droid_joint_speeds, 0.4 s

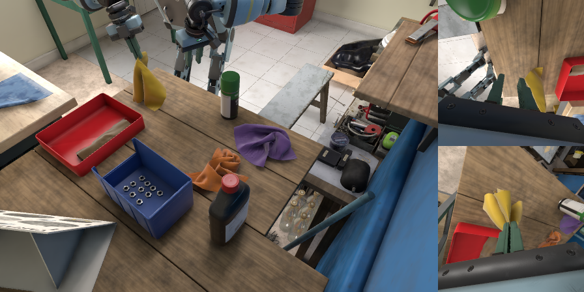R joints 116 16 -81 92 -91 80 50, 514 40 184, 8 33 -94, -45 86 26, 2. L joints 125 52 -89 99 109 -92 103, 495 251 201, -12 -20 -97, 82 -57 2, 27. Torso joints 402. Base. Camera 1253 670 750, -60 -26 -75, -39 92 -1

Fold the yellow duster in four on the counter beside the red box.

[-0.08, 0.22, -0.07, 0.24, -0.07, -0.15, 0.03, 1.00, 0.03, -0.16, -0.08, 0.01, -0.20, -0.01, -0.47, 0.76, 0.000, 0.000, 0.000, 0.000]
